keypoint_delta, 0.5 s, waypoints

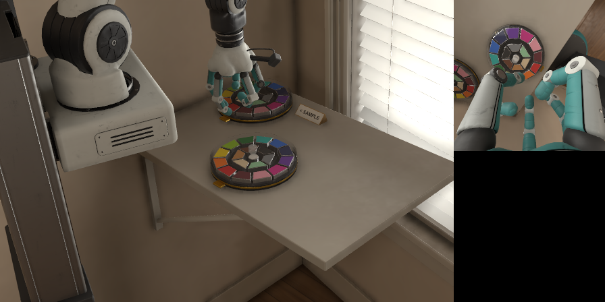R -41 761 1413, 0 100 1, -97 0 -24, 37, tips 0 -27 146, 26 -9 108, 16 21 146, -15 21 147, -25 -9 108. Base. Camera 956, -4 53 85, 100 8 0

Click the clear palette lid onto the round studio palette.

R495489494503500500494499498i500500501m500500500r500500500l500500501 B500500500
